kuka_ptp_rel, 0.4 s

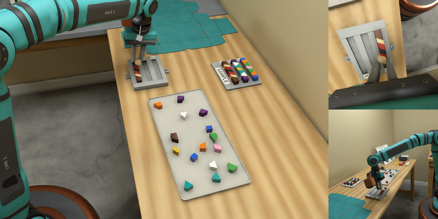R joints -18 10 98 6 79 -50, 682 224 70, -14 5 -99, -91 40 15, 18. Camera 215 -580 758, 41 55 -73, 80 -60 0

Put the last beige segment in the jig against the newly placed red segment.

PTP_REL {A1 -0.65, A2 0.56, A3 -0.03, A4 0.35, A5 -0.43, A6 0.64}
GRIP(13.0)
